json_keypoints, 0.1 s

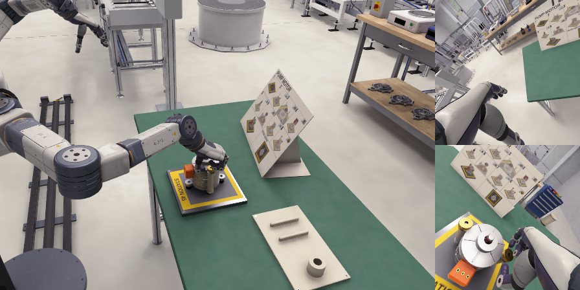R 528 -563 980, 0 0 -100, 92 -40 0, 23, tips 17 21 106, 17 74 108, 6 43 74, -10 40 66, -22 39 60. L 495 85 1226, 0 0 -100, -100 0 0, 96, tips 15 12 123, 21 -106 124, 4 -106 125, -13 -107 122, -28 -104 102. Camera -127 -1220 1714, 60 58 -56, 71 -70 4
{"right": {"points": [528.9, -562.4, 1100.3, 508.8, -554.2, 980.3, 548.1, -571.5, 980.3], "thumb": [16.6, 20.5, 106.5], "index": [17.0, 73.9, 107.7], "middle": [6.2, 43.1, 73.9], "ring": [-9.8, 40.4, 66.1], "little": [-21.7, 39.4, 59.6]}, "left": {"points": [495.5, 85.6, 1345.7, 437.4, 85.4, 1225.8, 553.4, 85.5, 1225.7], "thumb": [15.1, 12.0, 123.1], "index": [21.1, -105.7, 124.2], "middle": [4.0, -106.2, 125.3], "ring": [-12.5, -106.9, 121.5], "little": [-28.1, -104.4, 102.2]}}

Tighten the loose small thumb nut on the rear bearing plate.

{"right": {"points": [529.4, -564.4, 1101.3, 508.0, -560.5, 981.3, 550.4, -567.4, 981.3], "thumb": [16.6, 20.4, 106.5], "index": [16.9, 74.3, 107.5], "middle": [6.3, 43.3, 73.6], "ring": [-9.8, 40.4, 66.2], "little": [-21.3, 39.4, 59.0]}, "left": {"points": [495.7, 85.8, 1345.6, 437.6, 85.5, 1225.7, 553.6, 85.8, 1225.6]}}
